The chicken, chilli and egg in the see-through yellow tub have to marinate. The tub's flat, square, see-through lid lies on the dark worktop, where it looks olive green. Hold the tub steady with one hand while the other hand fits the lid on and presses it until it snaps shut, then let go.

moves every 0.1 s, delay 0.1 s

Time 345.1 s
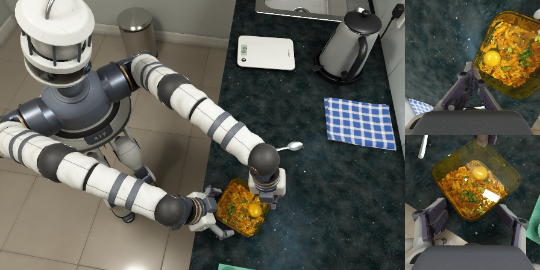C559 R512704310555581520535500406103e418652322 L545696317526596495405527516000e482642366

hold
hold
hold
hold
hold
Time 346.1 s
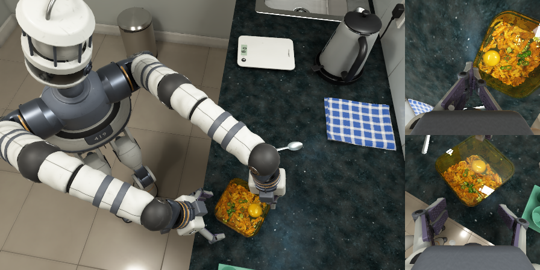C559 R502701306557579522532503405100e407640317 L545696317526596495405527515000e481641366

R488498499517508497460 L490515500
R492502501517509497468 L492515499
R493503501517509497500 L494514499
R493502502517509497500 L497511499
R493502502518509497500 L499507499
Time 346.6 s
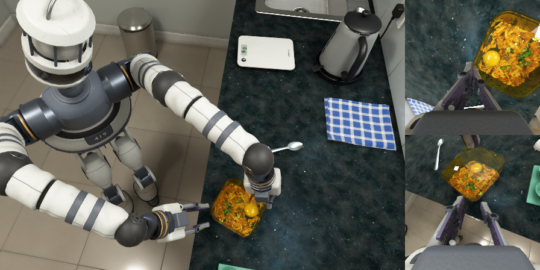C559 R496699306566567534519529406035e397640308 L542696317526596495405527515000e478639366

R493501502517509497500 L500502499
R493502501517508496500 L497498499
R492502502517508496500 L484497495e485496496
R491502502517509497500 L469498492
R491502502517509497500 L461502490
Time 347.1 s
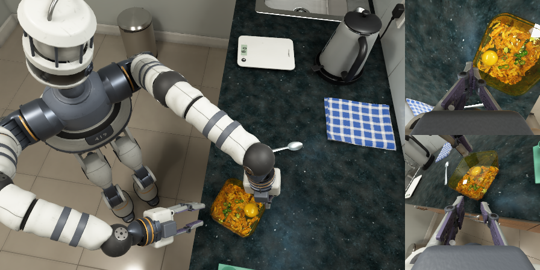C559 R492699307576552540507555417035e388643299 L538694316524597496404525516000e473638365

R492502502517509496500 L463505490
R493503501517509496500 L476508493e486495499
R493503501517509496500 L491508497e498497503
R493503502517508496500
R492503503517508496500
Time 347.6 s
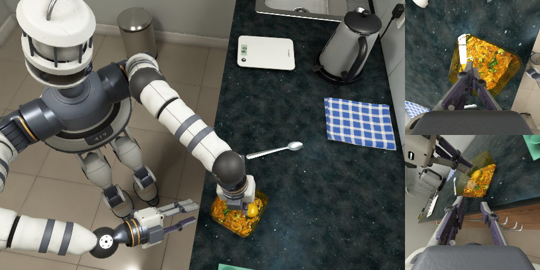C559 R488699308585534540499577436035e377653290 L525695312525597496405525516000e466635365

R492501502517509496500
R492502502517509496500
R492502501517509496500
R493502501517509496500
R498503501517508496500
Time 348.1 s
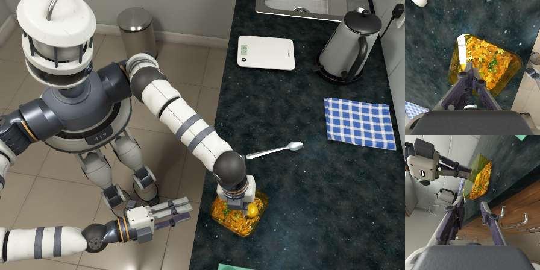C559 R484699309593517533496592462035e365673283 L525695312524597496404525516000e467635365

R503505501516508496500
R506506501515508496500
R507506500515508496500
R507506500515508496500
R506505499515508496500
